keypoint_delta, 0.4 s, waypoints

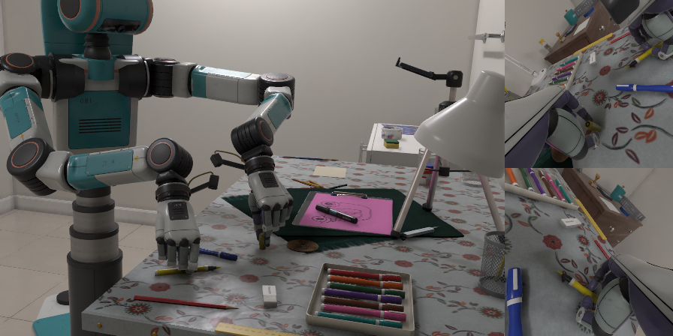R -106 419 941, 0 100 0, 28 0 -96, 0, tips 18 34 104, 19 59 104, 7 33 70, -7 28 64, -18 31 57. L 37 393 1081, 0 100 0, -42 0 91, 0, tips 15 -35 121, 16 -65 122, 7 -33 70, -8 -28 64, -17 -30 56. Camera 1167, 1 22 97, 100 -4 0

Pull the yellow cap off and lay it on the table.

R500500500498500508504500491t500492501i498509502m500502510r499501509l500500510 L500499500493501514506501488t500510501i499493501m499498511r499499509l500499510
